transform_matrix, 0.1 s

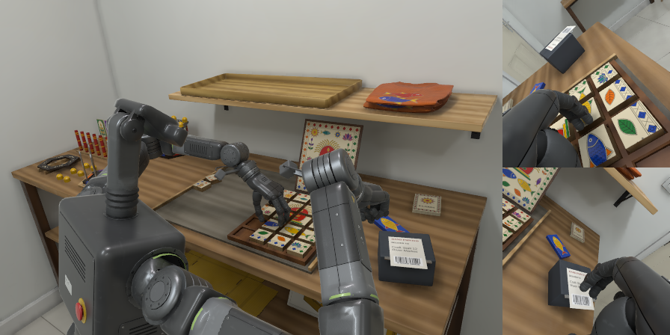R 449 -323 1010, 17 3 -99, 97 17 17, 54, tips 15 12 124, 24 81 126, 6 82 125, -10 40 66, -22 39 59. L 508 28 850, 1 -14 -99, -27 95 -14, 55, tips 15 -11 124, 24 -81 125, 7 -81 125, -10 -41 56, -22 -42 51. Base. Camera -107 -731 1450, 54 74 -40, 78 -62 -9
right matrix: -0.174 0.970 0.169 0.449 0.985 0.172 0.029 -0.323 -0.001 0.172 -0.985 1.010; gripper: 0.054; thumb: 0.015 0.012 0.124; index: 0.024 0.081 0.126; middle: 0.006 0.082 0.125; ring: -0.010 0.040 0.066; little: -0.022 0.039 0.059
left matrix: -0.961 -0.275 0.007 0.508 -0.273 0.952 -0.142 0.028 0.033 -0.138 -0.990 0.850; gripper: 0.055; thumb: 0.015 -0.011 0.124; index: 0.024 -0.081 0.125; middle: 0.007 -0.081 0.125; ring: -0.010 -0.041 0.056; little: -0.022 -0.042 0.051
base: 0.000 0.000 0.000

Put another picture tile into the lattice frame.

right matrix: -0.174 0.970 0.170 0.449 0.985 0.172 0.028 -0.323 -0.002 0.172 -0.985 1.010; middle: 0.006 0.081 0.125; little: -0.021 0.039 0.059
left matrix: -0.933 -0.358 0.015 0.514 -0.357 0.926 -0.126 0.060 0.031 -0.123 -0.992 0.868; gripper: 0.054; index: 0.024 -0.080 0.125; middle: 0.007 -0.080 0.125; ring: -0.010 -0.040 0.062; little: -0.021 -0.040 0.055
base: 0.000 0.000 -0.001
